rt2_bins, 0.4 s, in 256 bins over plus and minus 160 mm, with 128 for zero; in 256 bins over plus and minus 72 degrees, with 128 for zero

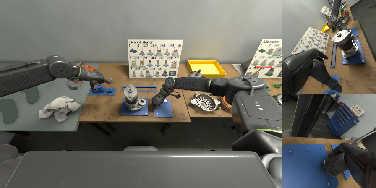R 424 -114 19, 0 0 -100, -60 80 0, 12, tips 13 22 104, 13 57 105, 6 37 62, -9 33 55, -18 33 50. L 447 218 216, 0 0 -100, -57 82 0, 59, tips 13 9 104, 13 -87 104, 5 -37 62, -8 -34 55, -18 -33 50. Base. Head 0 56. Camera 125 1 626, 56 0 -83, 0 -100 0

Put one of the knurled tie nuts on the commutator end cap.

0 128 128 137 128 128 128 255 129 132 127 128 124 127 128 128 125 128 128 127 129 128 127 128 128 128 128 128 128 71 128 128 128 128 128 128 128 128 128 128 128 128 128 128 128 128 128 128 128 128
